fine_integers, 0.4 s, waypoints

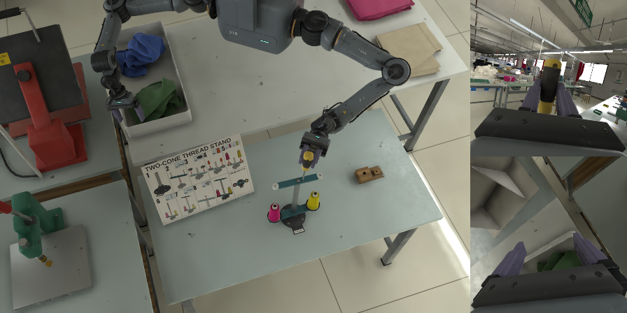R 484 -387 255, 17 28 -94, 27 -94 -23, 94. L 546 394 495, 95 1 32, 0 -100 4, 32. Base. Camera 1349 538 1899, -45 -23 -86, -39 92 -4
48366,-38748,25473,-28419,-3535,-3000,9400,54629,39418,49457,18187,419,25322,3249,0,0,0

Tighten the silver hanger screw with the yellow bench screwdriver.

48384,-38753,25510,-28416,-3533,-3010,9400,53786,37039,49599,17685,-520,25479,0,3,-2,1
